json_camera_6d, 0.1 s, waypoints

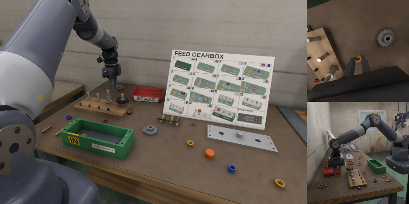R -214 -77 838, -2 87 48, 27 -46 84, 21. Base. Camera 394, 2 -88 -48
{"arm": {"position": [-0.214, -0.077, 0.838], "rotation": [-0.962, -0.150, 0.227, 0.272, -0.461, 0.845], "gripper": 0.021}, "base": [0.000, 0.000, 0.000]}

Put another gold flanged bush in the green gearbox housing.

{"arm": {"position": [-0.201, -0.093, 0.800], "rotation": [-0.962, -0.148, 0.228, 0.271, -0.457, 0.847], "gripper": 0.001}, "base": [0.000, 0.000, 0.000]}
